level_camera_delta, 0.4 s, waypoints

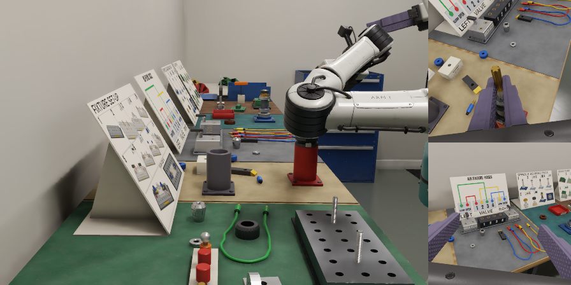R 510 -43 1448, -85 29 43, 47 8 88, 128. L 255 159 1183, -40 62 67, 86 0 51, 11. Base. Camera 380, 0 22 97, 100 -1 0

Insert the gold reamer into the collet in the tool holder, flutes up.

R500500500 L500505500500500500529 B500500500
